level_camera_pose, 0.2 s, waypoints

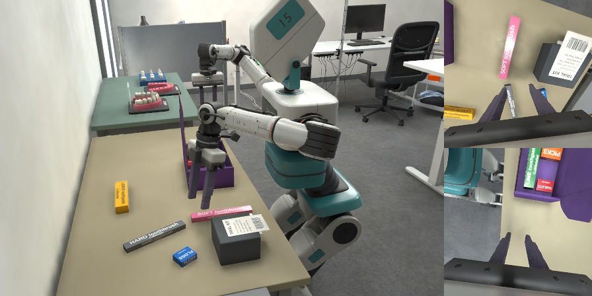R -72 515 1542, 0 100 0, -99 -1 -17, 39. L -85 578 925, -19 97 -14, 58 0 -82, 60. Base. Camera 1482, -1 41 91, 100 3 0
R482629636500600500401499483039 L479644481481597486558500418060 B500500500

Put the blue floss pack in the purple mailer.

R482629635500600500401500483039 L476645468481597484562499421060
